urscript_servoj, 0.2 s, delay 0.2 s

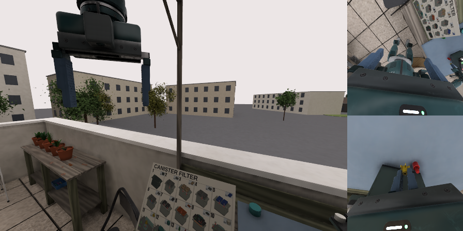R joints 91 132 -104 92 -86 67 154, 104 -685 110, 17 -5 -98, 26 97 0, 13. L joints 165 -3 -134 56 -10 111 -138, 352 21 606, 0 0 -100, 0 -100 0, 110. Torso joints 479. Base. Camera 118 -27 607, 95 -29 -14, -29 -96 0
servoj([1.5819, 2.2988, -1.8198, 1.6009, -1.5096, 1.1705, 2.6825]) # right
rq_move(225) # right
servoj([2.8736, -0.0509, -2.3446, 0.9719, -0.1676, 1.9386, -2.4163]) # left
rq_move(0) # left
set_torso([0.479])
set_base([0.000, 0.000, 0.0000])

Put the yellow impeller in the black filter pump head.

servoj([1.4700, 2.2721, -1.4836, 1.5675, -1.4320, 1.4220, 2.6946]) # right
rq_move(233) # right
servoj([2.8726, -0.0521, -2.3447, 0.9686, -0.1675, 1.9403, -2.4167]) # left
set_base([0.000, 0.000, 0.0002])
